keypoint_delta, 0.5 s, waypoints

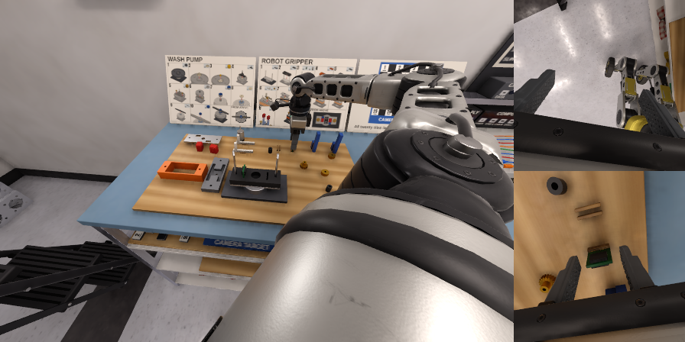R 142 389 554, 1 100 0, 11 0 99, 52. L -423 112 -207, 0 100 0, 63 0 77, 110. Base. Head -51 45. Camera 440, 0 70 71, 100 0 0

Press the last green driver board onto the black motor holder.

R500487499506500551494500449 L500500500
